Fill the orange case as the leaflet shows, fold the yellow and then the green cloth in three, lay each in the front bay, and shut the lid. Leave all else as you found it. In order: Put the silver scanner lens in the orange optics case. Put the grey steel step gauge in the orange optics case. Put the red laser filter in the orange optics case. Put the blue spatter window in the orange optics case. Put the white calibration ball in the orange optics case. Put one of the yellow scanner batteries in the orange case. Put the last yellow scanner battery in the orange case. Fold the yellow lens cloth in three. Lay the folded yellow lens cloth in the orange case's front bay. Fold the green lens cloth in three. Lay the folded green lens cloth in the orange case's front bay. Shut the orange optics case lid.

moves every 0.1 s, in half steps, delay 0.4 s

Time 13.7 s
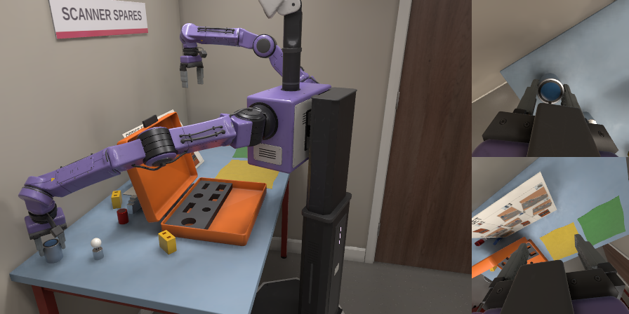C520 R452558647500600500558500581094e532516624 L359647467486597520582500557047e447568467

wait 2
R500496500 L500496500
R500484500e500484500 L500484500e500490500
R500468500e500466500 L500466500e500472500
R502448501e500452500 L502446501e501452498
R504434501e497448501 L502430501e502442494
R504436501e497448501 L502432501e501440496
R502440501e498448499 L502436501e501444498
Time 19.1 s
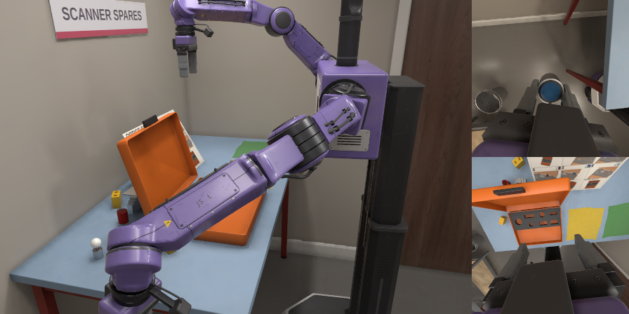C520 R459535566500600500519500598094e541492579 L448624364479597513552500586047e528545400

L509494595500502500500
L510492619
L512490637
L512490644502504501500
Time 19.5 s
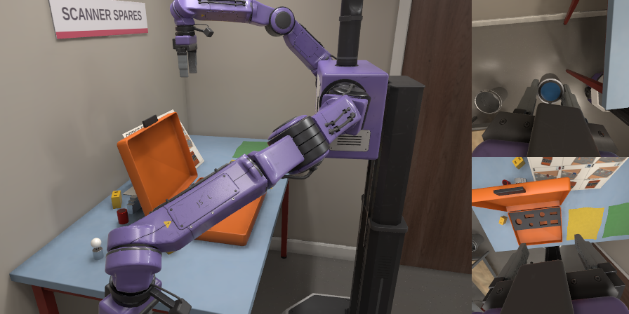C520 R459535566500600500519500598094e541492579 L448624365479597512551500586047e528545400

L511490645
L512492644
L512492644
L513492642500502500500
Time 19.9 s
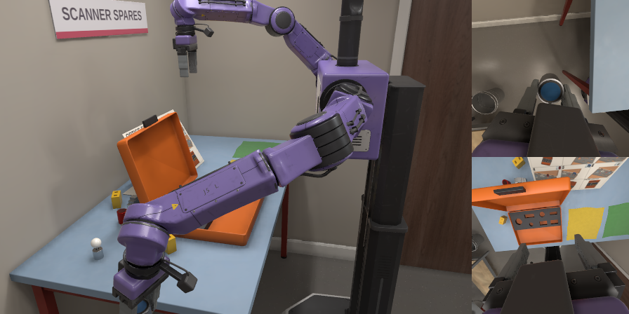C520 R459535565500600500519500598094e541493579 L449624379479597512552500586047e538542394

L513492642
L514492642500504500500e474484512
L512492644e463482518
L514492642e457478524
